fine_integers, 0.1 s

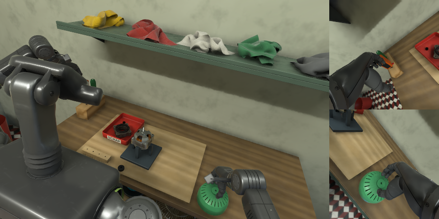R 367 -395 83, 0 0 -100, 94 34 0, 44, tips 15 17 124, 24 76 126, 6 76 125, -10 40 66, -21 39 59. L 500 376 255, 0 0 -100, -100 0 0, 69, tips 15 -5 124, 21 -89 125, 5 -89 125, -12 -89 122, -27 -91 109. Base. Camera -126 -300 711, 79 24 -56, 36 -93 11
36700,-39537,8292,-17975,-25754,-55,4395,1486,1746,12448,2382,7635,12553,629,7647,12523,-984,3973,6626,-2097,3870,5945,49990,37590,25505,-22208,22195,55,6931,1485,-450,12403,2117,-8852,12544,451,-8910,12500,-1216,-8915,12196,-2739,-9105,10857,0,0,0

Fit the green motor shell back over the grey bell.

36712,-39563,7308,-17984,-25750,-61,4430,1492,1704,12459,2378,7672,12600,626,7652,12489,-990,3962,6619,-2146,3869,5961,49989,37587,25509,-22205,22193,51,6981,1444,-425,12394,2098,-8875,12503,452,-8914,12495,-1209,-8983,12196,-2769,-9101,10856,-4,-2,-1
